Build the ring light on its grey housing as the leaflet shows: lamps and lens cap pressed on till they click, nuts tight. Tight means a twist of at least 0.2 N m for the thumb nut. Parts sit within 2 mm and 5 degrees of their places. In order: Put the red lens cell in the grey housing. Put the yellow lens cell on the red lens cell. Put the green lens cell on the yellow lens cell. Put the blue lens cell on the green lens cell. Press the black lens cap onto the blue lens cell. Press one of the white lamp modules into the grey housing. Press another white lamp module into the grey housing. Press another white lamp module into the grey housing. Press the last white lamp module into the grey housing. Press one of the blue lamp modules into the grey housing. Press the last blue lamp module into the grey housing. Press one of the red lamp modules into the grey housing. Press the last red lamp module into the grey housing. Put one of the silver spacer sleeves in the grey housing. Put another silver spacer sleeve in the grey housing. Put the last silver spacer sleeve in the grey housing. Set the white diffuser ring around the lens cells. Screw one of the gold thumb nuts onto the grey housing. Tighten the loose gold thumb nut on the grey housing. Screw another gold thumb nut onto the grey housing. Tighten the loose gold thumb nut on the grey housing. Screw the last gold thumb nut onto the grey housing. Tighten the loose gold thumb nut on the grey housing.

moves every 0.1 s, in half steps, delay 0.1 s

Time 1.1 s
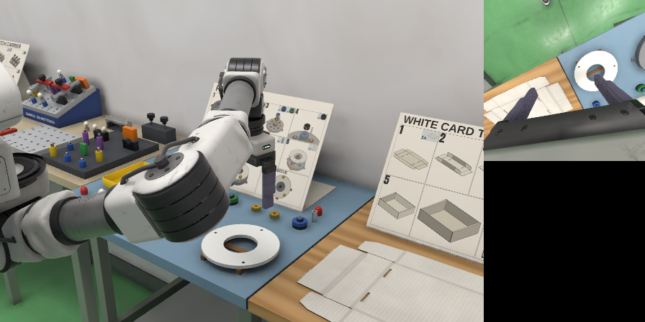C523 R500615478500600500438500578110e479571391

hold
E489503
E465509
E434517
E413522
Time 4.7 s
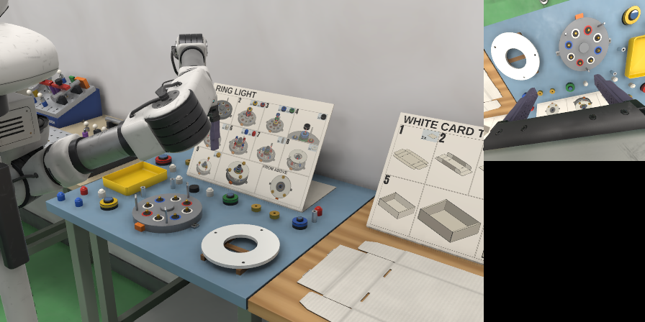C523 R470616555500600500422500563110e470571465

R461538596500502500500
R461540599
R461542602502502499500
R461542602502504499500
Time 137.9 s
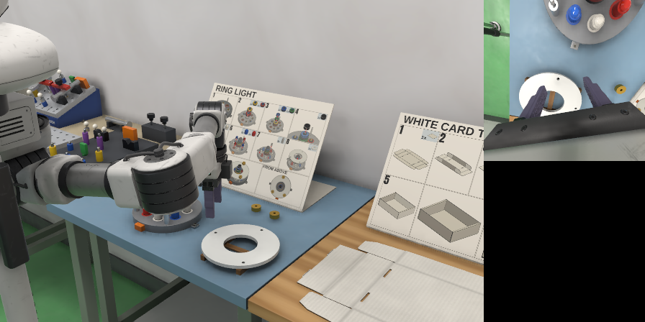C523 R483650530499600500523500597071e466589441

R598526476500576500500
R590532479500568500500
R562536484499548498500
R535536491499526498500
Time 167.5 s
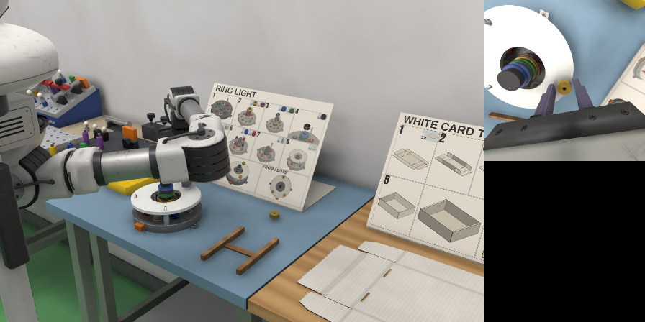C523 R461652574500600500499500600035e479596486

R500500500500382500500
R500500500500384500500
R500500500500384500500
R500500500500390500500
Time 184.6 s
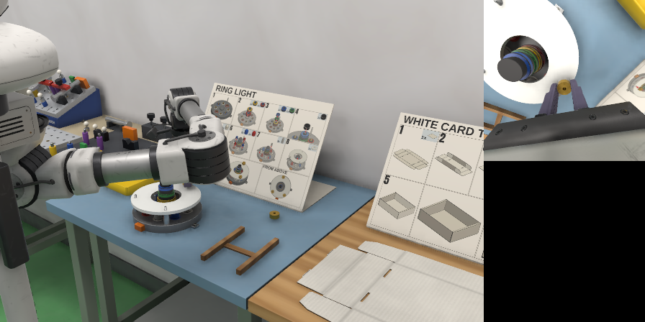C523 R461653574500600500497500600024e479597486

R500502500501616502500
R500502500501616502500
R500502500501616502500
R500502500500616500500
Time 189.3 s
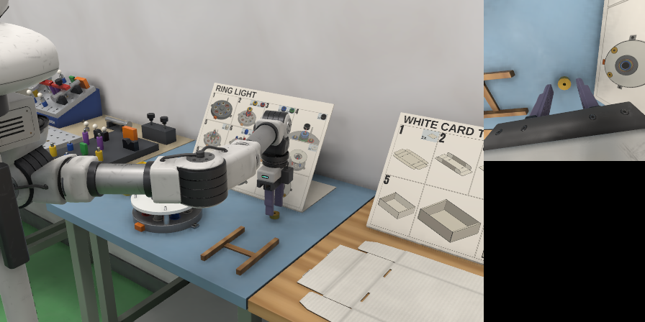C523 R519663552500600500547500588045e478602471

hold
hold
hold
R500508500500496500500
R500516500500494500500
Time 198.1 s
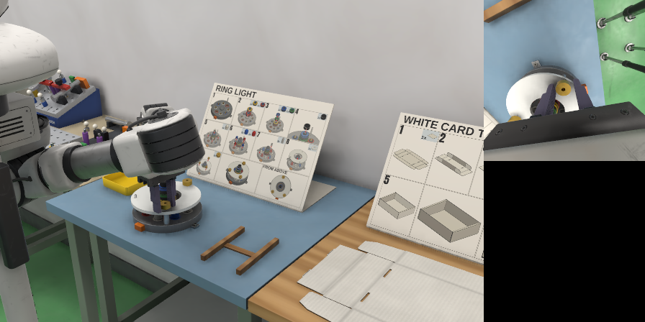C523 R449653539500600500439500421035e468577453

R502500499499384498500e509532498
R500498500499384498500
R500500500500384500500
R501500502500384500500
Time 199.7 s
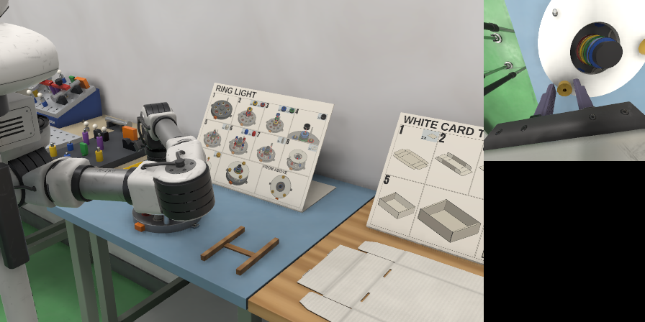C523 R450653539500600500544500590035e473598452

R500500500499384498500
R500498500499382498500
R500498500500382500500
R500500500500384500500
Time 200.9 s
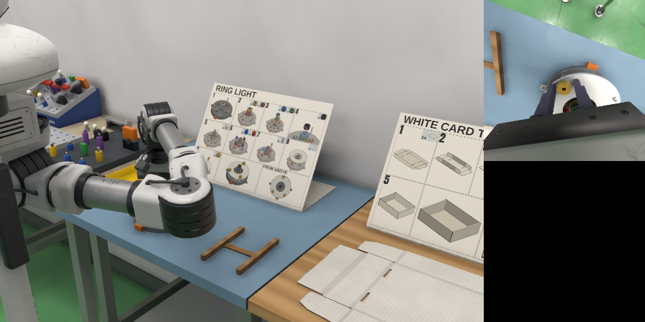C523 R450652539500600500401500513035e473606453

hold
hold
hold
hold
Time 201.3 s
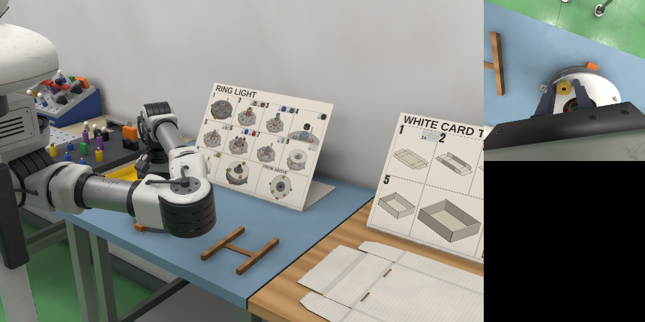C523 R450652539500600500401500514027e473606453

hold
R500500500500506500500
R500500500500546500500
R500500500500588500500
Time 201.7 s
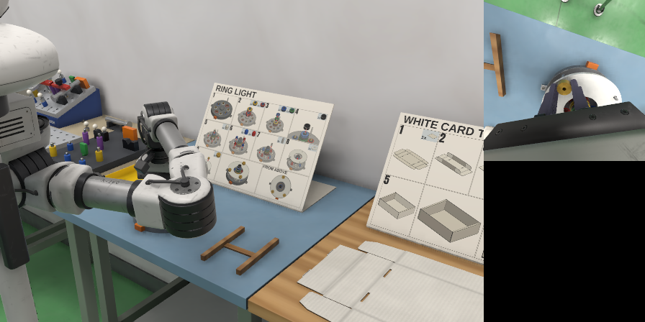C523 R450652539500600500402500519026e473606453

R500500500500612500500
R500500500500616500500
R500500500501618502500e497488500
R498500501501618502500
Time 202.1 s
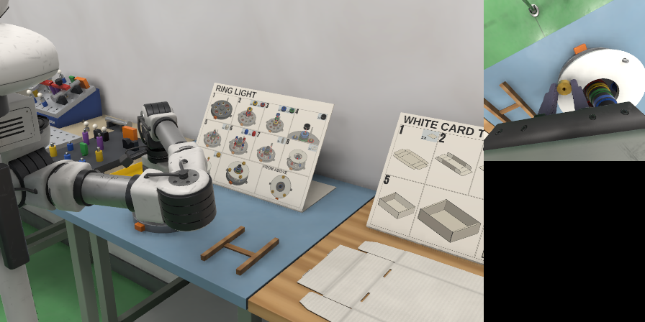C523 R450652539500600500444500583026e473603453

R498500501501616502500
R497500500502616499500e499484498
R498500501502616499500
R498502501501616502500
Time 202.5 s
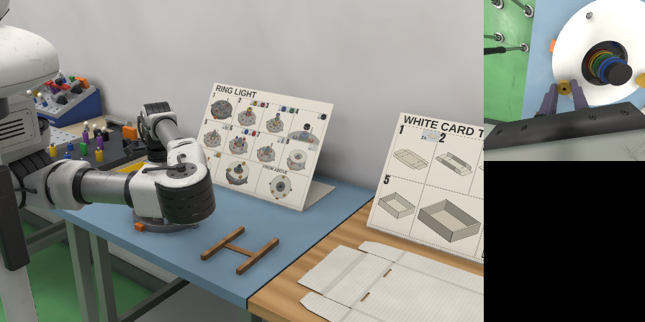C523 R450652539501600500524500597026e473600452

R498502501501618502500
R498502501501618502500
R498502501503616500500
R498502501503616500500e496484498
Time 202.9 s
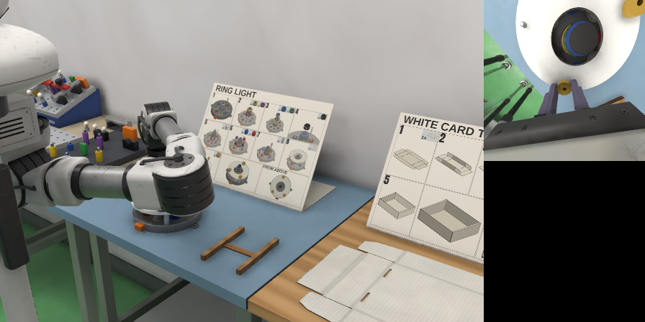C523 R450652539500600500588500547026e472595452

R498502501501618502500
R498502501500618500500
R498502501500616500500
R498502501500616500500e498484501
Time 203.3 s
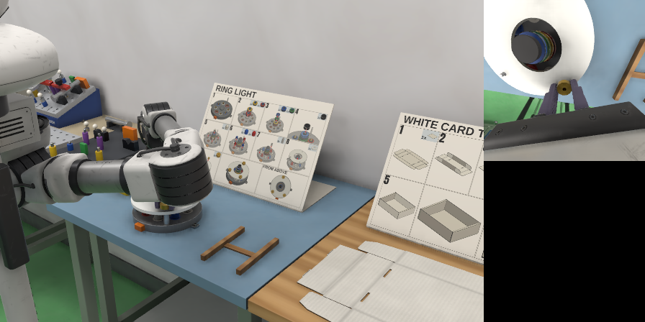C523 R450652539500600500594500466026e472591452

R498502501501618502500
R498502501501618502500
R497502500500616500500
R497502500500616500500
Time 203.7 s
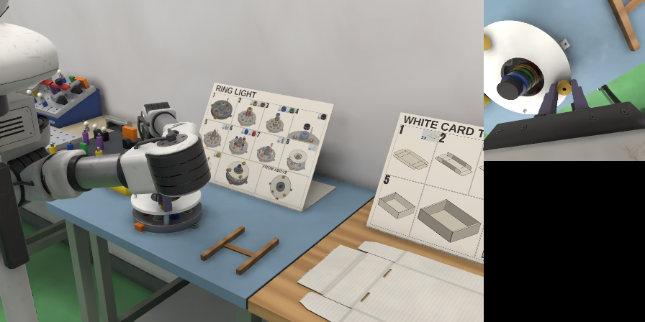C523 R450652539500600500537500407026e471586452

R497502500500616500500
R497502500500616500500
R497502500500616500500e494474502
R497502500501610502500
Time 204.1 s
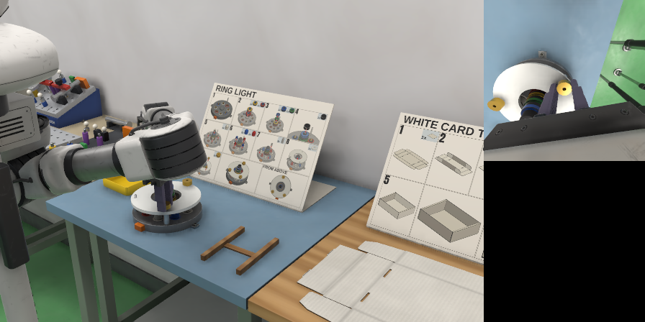C523 R450652539501600500457500410026e469579452

R497502500501572502500
hold
R497502500
hold
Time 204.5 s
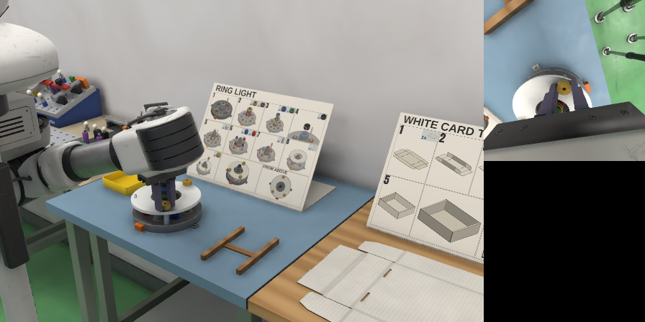C523 R450652539500600500423500436026e468576452

R497502500500500500510
R497502500498500501509
R497502500498498501500
hold
hold
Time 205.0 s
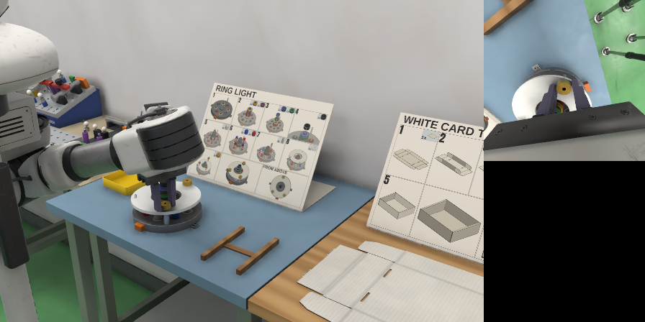C523 R450653539500600500423500436035e468576453

hold
R500500500500492500500
R500500500500454500500
R500500500500410500500
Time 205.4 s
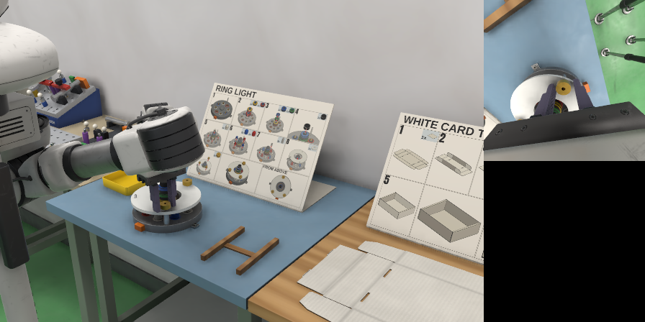C523 R450653539500600500427500432035e468576453

R500500500500388500500
R502500499500384500500
R500500500500384500500e509536495
R501500502500384500500
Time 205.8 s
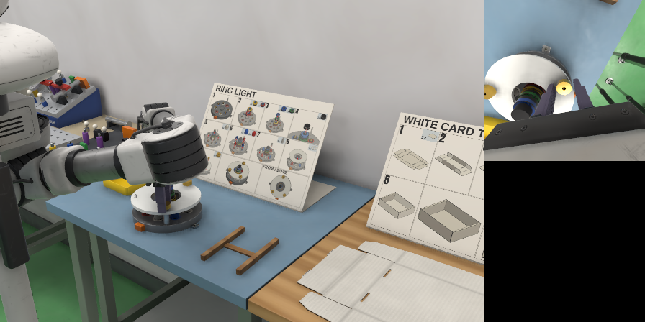C523 R450653539500600500497500400035e470581452

R501500502500382500500
R500500500500382500500
R500500500500384500500
R500500500500384500500
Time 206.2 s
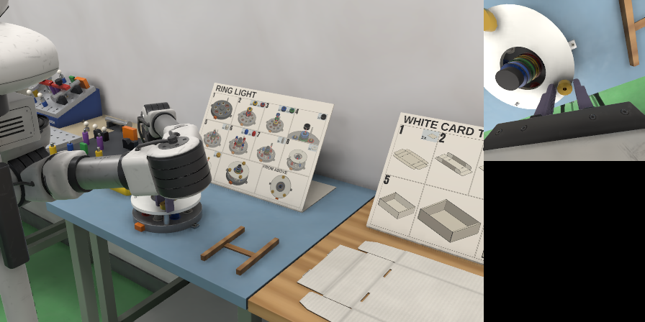C523 R450653539500600500572500431035e471587452

R502500499502384499500
R500500500502382499500e503528500
R500500500499382498500
R500500500499384498500
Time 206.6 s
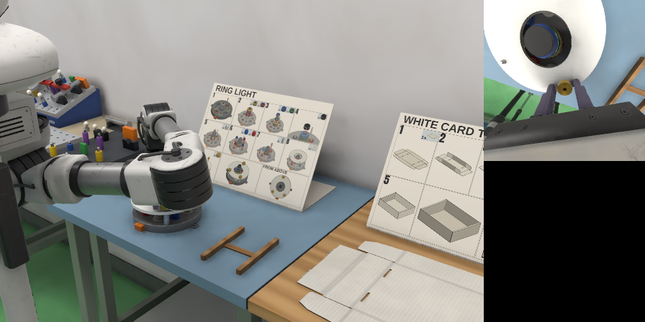C523 R450653539500600500600500507035e472593451

R500500500500384500500
R500500500500384500500
R500500500500384500500e503526503
R500500500499384498500
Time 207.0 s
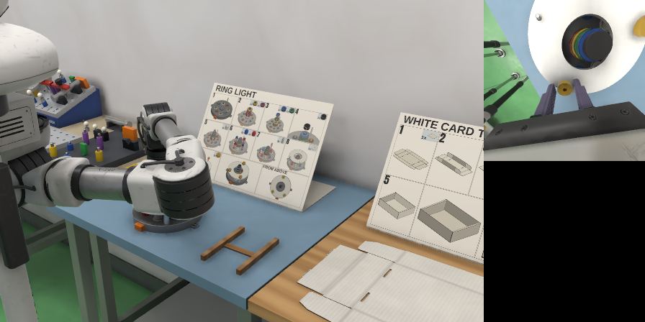C523 R450653539500600500562500579035e472597452

R500500500499382498500
R500500500499382498500
R502500499500384500500
R500500500500384500500e501524504
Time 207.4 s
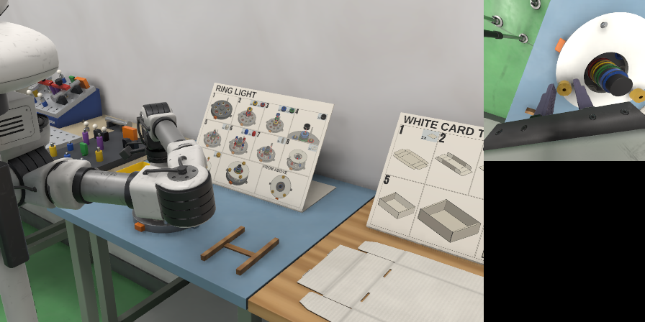C523 R449653539500600500482500598035e473601452

R500500500499384498500
R500500500499382498500
R500500500499382498500
R500500500499390498500
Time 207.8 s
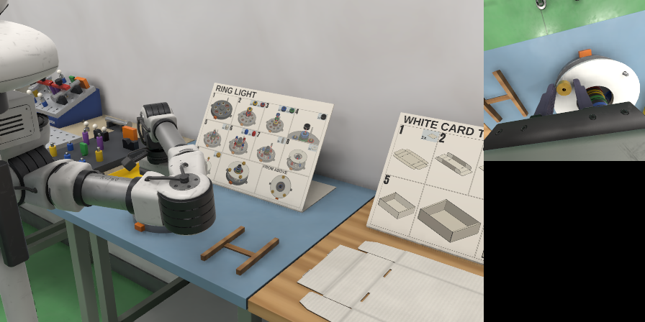C523 R450653539500600500415500553035e473605452

R500500500497430500500
R500500500498472501500
R500500500500496500500
hold
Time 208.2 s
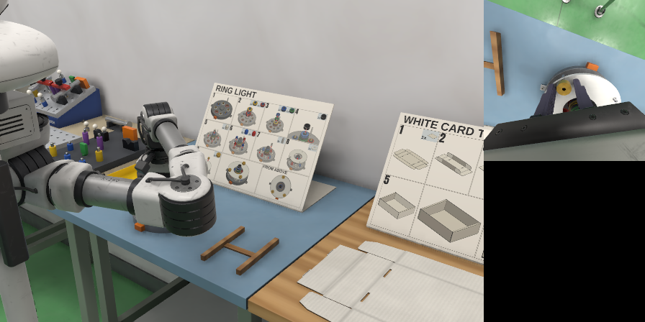C523 R450653539500600500401500513035e473606453

R500500500500502500465
hold
R500500500500500500500
hold
hold
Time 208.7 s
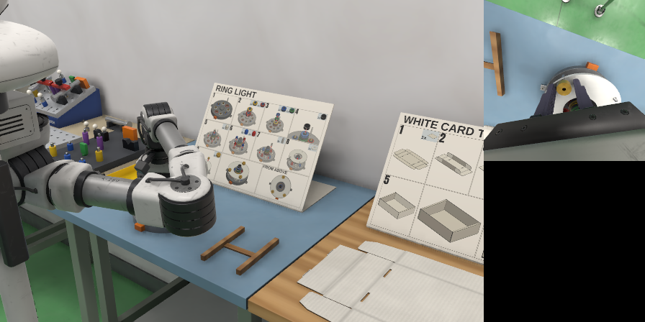C523 R450653539500600500401500514031e473606453

hold
R500500500500508500500
R500500500500546500500
R500500500501588502500e500496500
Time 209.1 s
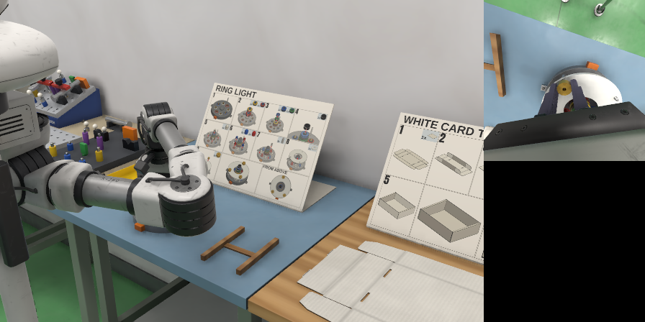C523 R450653539500600500402500519025e473605453

R500500500501612502500
R500500500501616502500
R498500501501616502500
R498502501501618502500e499488498
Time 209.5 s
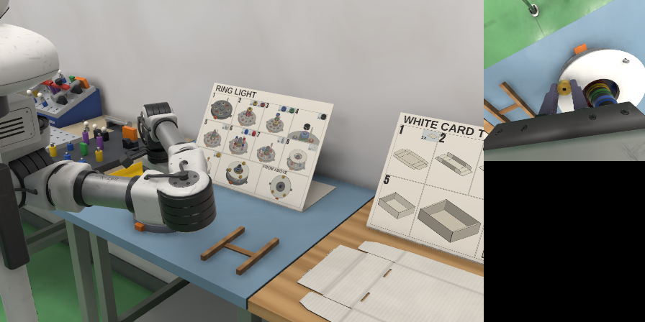C523 R450653539500600500444500583024e473603453

R498502501501618502500
R498502501503616500500
R498502501503616500500
R498502501503618500500
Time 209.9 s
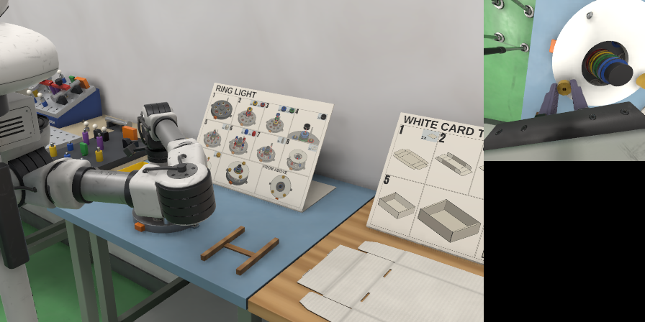C523 R450653539500600500524500597024e473600452

R498502501501618502500e497486497
R498502501503616500500
R498502501503616500500
R498502501503616500500e496482498
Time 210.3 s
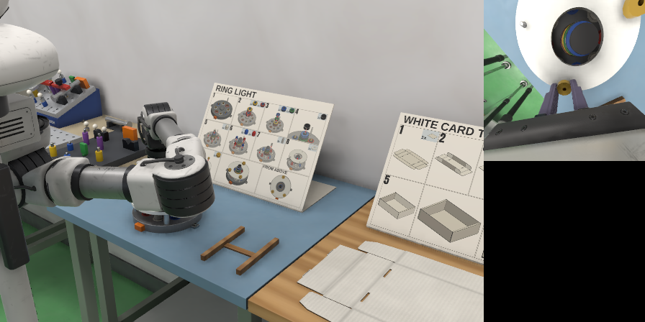C523 R450653539500600500588500547024e472596452

R498502501501618502500
R498502501501618502500
R498502501500618500500e499482498
R498502501500616500500
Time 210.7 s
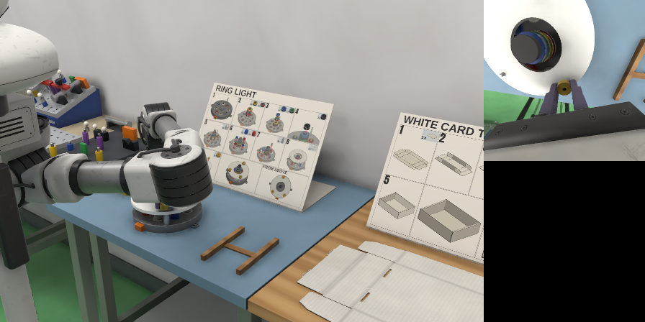C523 R450653539500600500594500466024e472591452

R498502501502616499500
R498502501502616499500
R498502501501618502500
R497502500501618502500
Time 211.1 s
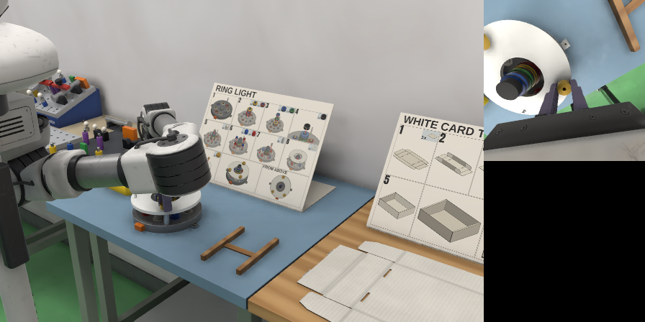C523 R450653539500600500538500407024e471586452

R497502500501616502500e493478501
R497502500500616500500
R497502500500616500500
R497502500500610500500
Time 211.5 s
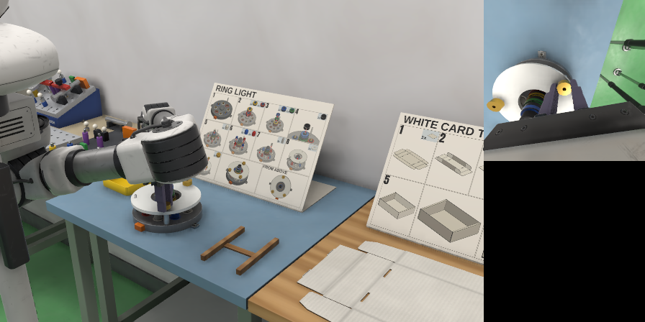C523 R450653539500600500456500410024e470581452

R497502500500570500500e497488503
R497502500500528500500
hold
hold
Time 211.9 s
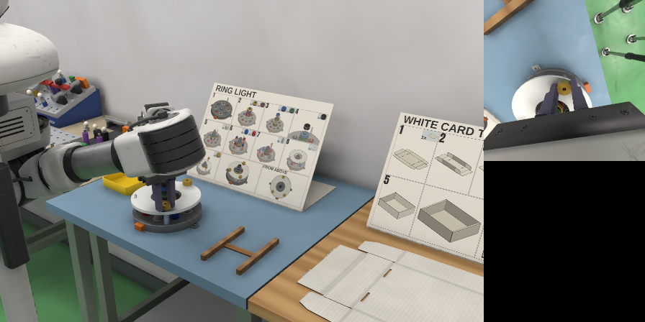C523 R450653539500600499423500436024e469577453

R497502500500498500511
hold
hold
hold
R500500500502492499500
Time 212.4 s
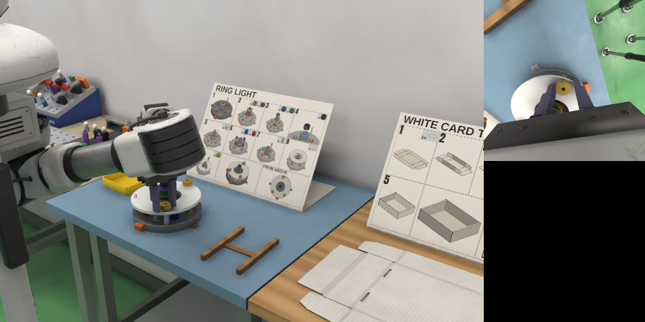C523 R450653539500600499423500436035e469577453

R500500500500454500500
R500500500500412500500
R501500502500388500500
R501500502500384500500
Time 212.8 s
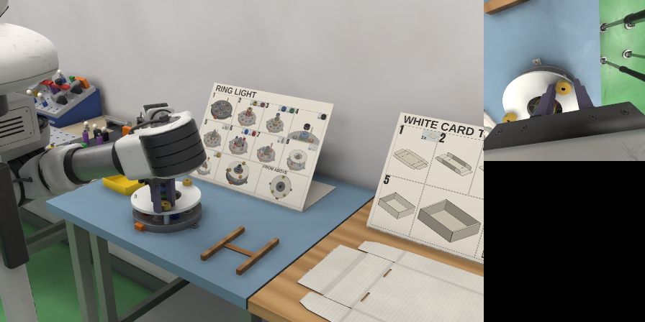C523 R450653539500600500447500415035e469579452

R500500500500382500500
R500500500500382500500e507534496
R502500499500384500500
R500500500500384500500
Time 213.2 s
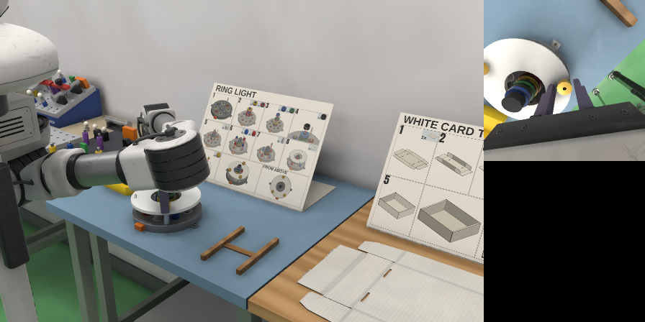C523 R450653539500600500528500404035e471585452

R500500500499384498500
R500500500499382498500
R500500500500382500500
R500500500500384500500
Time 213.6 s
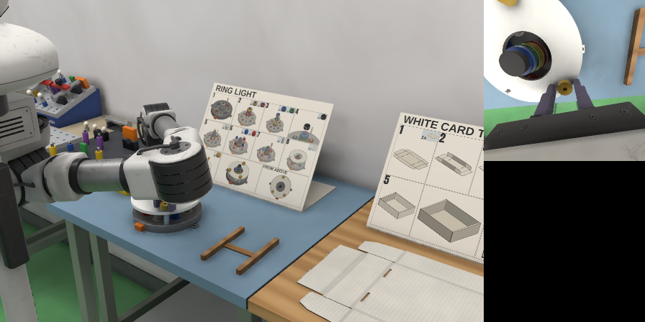C523 R450653539500600500590500456035e472590452

R502500499500384500500e503528500
R500500500500384500500
R501500502500384500500
R500500500500382500500
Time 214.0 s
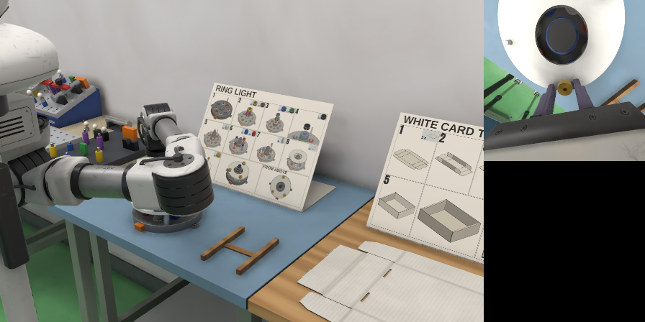C523 R450653539500600500593500537035e472596452

R500500500499382498500
R500500500499384498500
R500500500500384500500
R500500500500384500500
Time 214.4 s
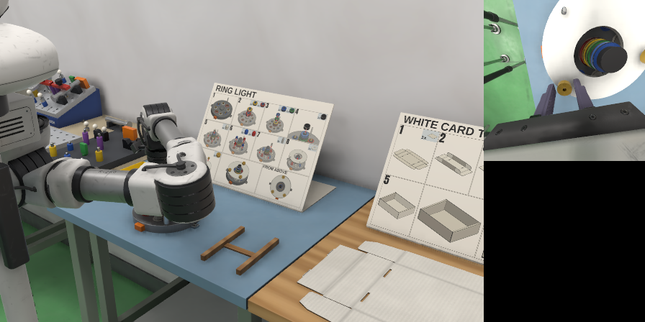C523 R450653539500600500534500594035e473599452

R500500500499384498500e503520503
R500500500499382498500
R500500500500382500500
R502500499500384500500
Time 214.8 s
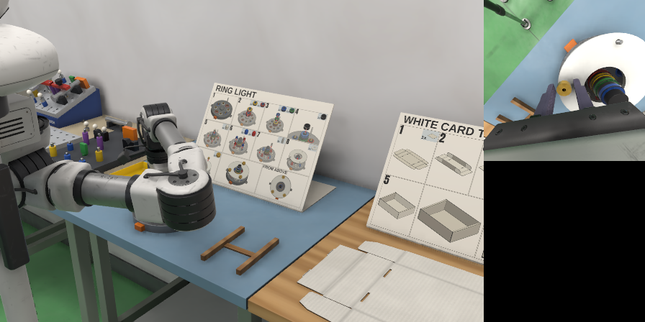C523 R449653539500600500453500588035e473603452

R500500500499384498500
R500500500499390498500
R500500500499430498500
R500500500500472500500
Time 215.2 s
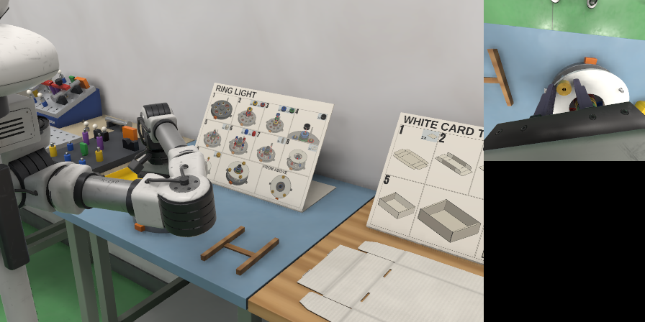C523 R450653539500600500403500526035e473606453

hold
hold
R500500500500502500465
hold
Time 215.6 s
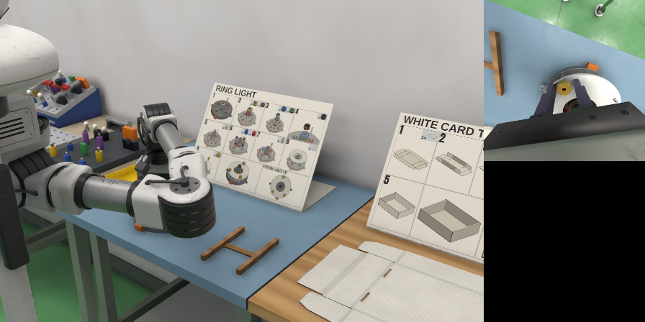C523 R450653539500600500401500513035e473606453

hold
hold
hold
hold
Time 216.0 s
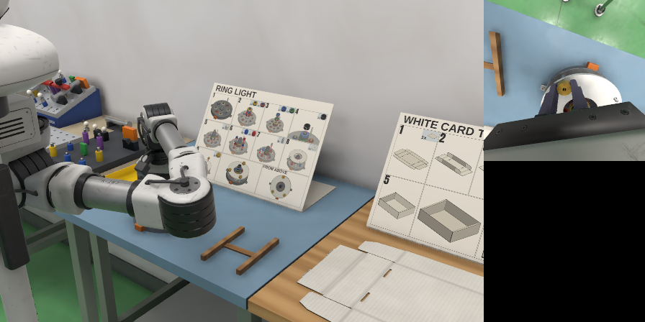C523 R450653539500600500401500514024e473606453

R500500500500508500500
R500500500500546500500
R500500500500588500500
R500502500500612500500e501492502
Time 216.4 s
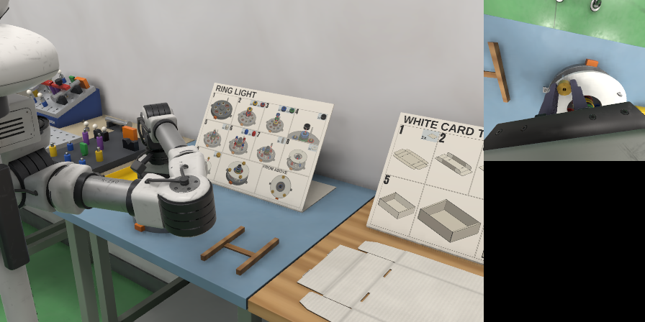C523 R450653539500600500406500535024e473606453

R498502501501616502500
R498502501501616502500
R498502501501616502500
R498502501501618502500
